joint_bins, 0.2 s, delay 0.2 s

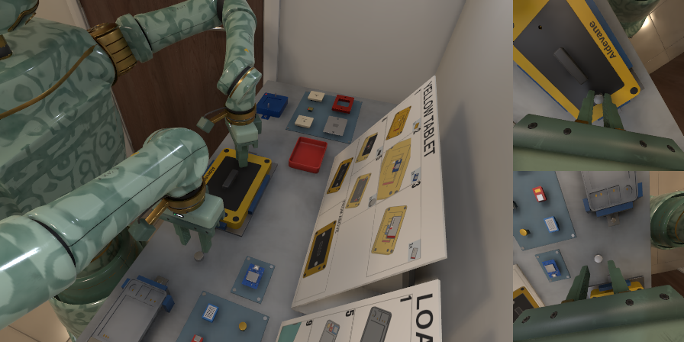R joints 120 22 -106 112 -104 91 -28, 436 -57 67, 0 0 -100, -100 6 0, 34. L joints 120 50 -111 124 124 -92 135, 429 205 42, -1 -1 -100, -59 81 0, 17. Torso joints 236. Camera 646 -330 565, -23 68 -70, 95 31 -1

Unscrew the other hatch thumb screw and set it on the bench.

128 128 128 128 128 128 128 78 123 130 135 129 127 122 90 73 128
